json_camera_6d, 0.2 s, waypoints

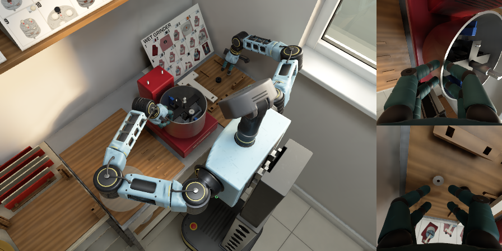R 220 -325 1659, -19 46 87, -40 77 -49, 31, tips 19 -24 131, 19 24 131, -19 24 131, -19 -24 131. L -97 -31 1305, 31 18 93, 62 -78 -6, 0, tips 19 8 131, 19 -6 130, -19 -7 130, -19 7 130. Base. Camera 1311, 1 -52 -85
{"right": {"position": [0.220, -0.325, 1.659], "rotation": [0.899, 0.437, -0.038, -0.397, 0.774, -0.494], "gripper": 0.031, "thumb": [0.019, -0.024, 0.131], "index": [0.019, 0.024, 0.131], "middle": [-0.019, 0.024, 0.131], "ring": [-0.019, -0.024, 0.131]}, "left": {"position": [-0.097, -0.031, 1.305], "rotation": [-0.718, -0.599, 0.354, 0.622, -0.781, -0.061], "gripper": 0.000, "thumb": [0.019, 0.008, 0.131], "index": [0.019, -0.006, 0.130], "middle": [-0.019, -0.007, 0.130], "ring": [-0.019, 0.007, 0.130]}, "base": [0.000, 0.000, 0.000]}

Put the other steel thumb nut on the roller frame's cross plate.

{"right": {"position": [0.221, -0.323, 1.666], "rotation": [0.898, 0.439, -0.034, -0.399, 0.779, -0.484], "gripper": 0.031, "thumb": [0.019, -0.024, 0.131], "index": [0.019, 0.024, 0.131], "middle": [-0.019, 0.024, 0.131], "ring": [-0.019, -0.024, 0.131]}, "left": {"position": [-0.097, -0.032, 1.304], "rotation": [-0.721, -0.596, 0.353, 0.616, -0.785, -0.068], "gripper": 0.000, "thumb": [0.019, -0.011, 0.121], "index": [0.018, 0.021, 0.112], "middle": [-0.020, 0.019, 0.114], "ring": [-0.020, -0.023, 0.108]}, "base": [0.000, 0.000, 0.000]}
